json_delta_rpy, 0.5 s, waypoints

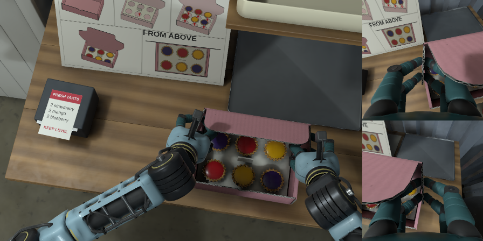R 538 -118 168, 69 14 -71, 25 -97 5, 0, tips 18 -7 130, 19 7 130, -19 7 131, -19 -6 130. L 526 118 169, 70 -7 -71, -15 -99 -5, 0, tips 18 8 130, 19 -5 130, -19 -6 131, -19 7 130. Base. Camera 168 51 1255, 32 9 -94, 23 -97 -2

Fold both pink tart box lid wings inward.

{"right": {"position": {"x": -31.7, "y": 8.3, "z": -31.3}, "rotation": {"roll": 10.9, "pitch": -20.4, "yaw": -16.2}, "thumb": {"thumb_x": 0.1, "thumb_y": 14.0, "thumb_z": -7.3}, "index": {"index_x": 0.0, "index_y": -18.2, "index_z": -10.5}, "middle": {"middle_x": 0.0, "middle_y": -23.4, "middle_z": -13.6}, "ring": {"ring_x": 0.0, "ring_y": 19.7, "ring_z": -11.4}}, "left": {"position": {"x": -30.4, "y": -11.1, "z": -32.3}, "rotation": {"roll": -8.4, "pitch": -21.4, "yaw": 15.8}, "thumb": {"thumb_x": 0.0, "thumb_y": -12.7, "thumb_z": -6.3}, "index": {"index_x": 0.0, "index_y": 20.3, "index_z": -11.9}, "middle": {"middle_x": 0.0, "middle_y": 21.7, "middle_z": -12.7}, "ring": {"ring_x": 0.0, "ring_y": -17.3, "ring_z": -9.7}}, "base": {"forward": 0.0, "left": -0.1, "turn_left": 0.0}}
